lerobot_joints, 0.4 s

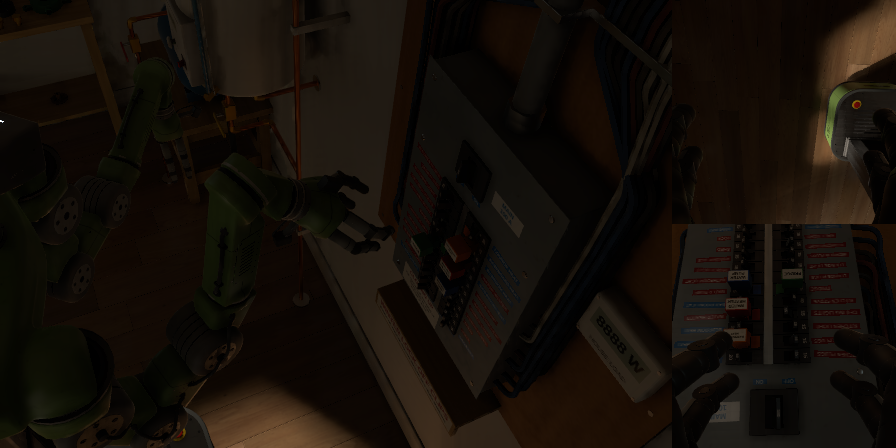R joints -15 26 94 48 99 156 27, 572 -118 1369, 79 -1 -61, 1 100 0, 75, tips 18 -46 147, 18 45 147, -18 45 147, -18 -45 147. L joints 48 -10 95 32 73 -162 114, 367 519 986, 0 0 -100, 0 -100 0, 126, tips 18 74 147, 18 -74 147, -18 -74 147, -18 74 147. Torso joints 686. Base. Camera 239 -659 2154, 28 55 -79, 91 -42 3
{"right_j1.pos": -15.5, "right_j2.pos": 25.5, "right_j3.pos": 93.9, "right_j4.pos": 48.2, "right_j5.pos": 98.9, "right_j6.pos": 156.1, "right_j7.pos": 27.0, "right_grip.pos": 59, "right_thumb_x.pos": 18.4, "right_thumb_y.pos": -45.7, "right_thumb_z.pos": 146.8, "right_index_x.pos": 18.4, "right_index_y.pos": 45.2, "right_index_z.pos": 146.9, "right_middle_x.pos": -18.4, "right_middle_y.pos": 45.2, "right_middle_z.pos": 146.6, "right_ring_x.pos": -18.4, "right_ring_y.pos": -45.2, "right_ring_z.pos": 146.6, "left_j1.pos": 48.3, "left_j2.pos": -9.8, "left_j3.pos": 95.4, "left_j4.pos": 32.0, "left_j5.pos": 72.6, "left_j6.pos": -162.2, "left_j7.pos": 114.3, "left_grip.pos": 100, "left_thumb_x.pos": 18.4, "left_thumb_y.pos": 74.0, "left_thumb_z.pos": 146.6, "left_index_x.pos": 18.4, "left_index_y.pos": -74.1, "left_index_z.pos": 146.5, "left_middle_x.pos": -18.4, "left_middle_y.pos": -74.1, "left_middle_z.pos": 146.5, "left_ring_x.pos": -18.4, "left_ring_y.pos": 74.1, "left_ring_z.pos": 146.5, "t1.pos": 686.0, "forward.pos": 0.0, "left.pos": 0.0, "turn_left.pos": 0.0}

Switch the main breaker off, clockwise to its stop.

{"done": true}
